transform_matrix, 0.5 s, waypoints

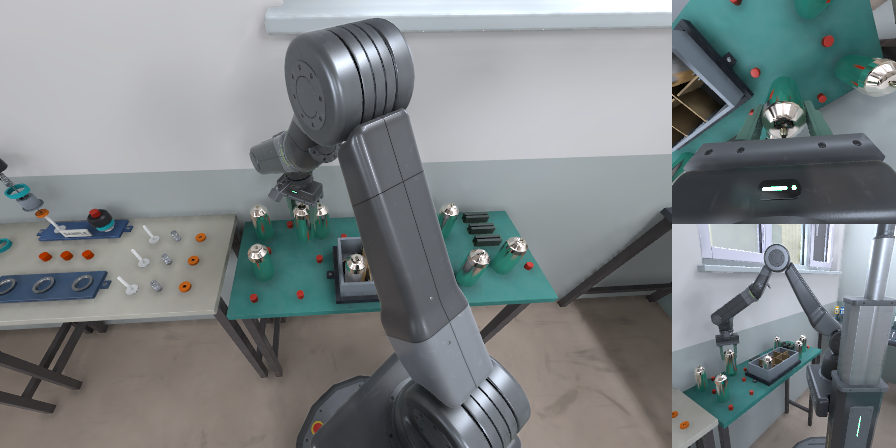R 174 542 149, 0 0 -100, -38 92 0, 55. Base. Camera -119 62 745, 43 50 -75, 76 -65 0
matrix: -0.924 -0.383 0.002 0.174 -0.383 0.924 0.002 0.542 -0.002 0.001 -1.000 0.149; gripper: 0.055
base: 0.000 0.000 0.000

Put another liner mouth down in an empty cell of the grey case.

matrix: -0.924 -0.382 0.002 0.223 -0.382 0.924 -0.002 0.436 -0.001 -0.003 -1.000 0.181; gripper: 0.049
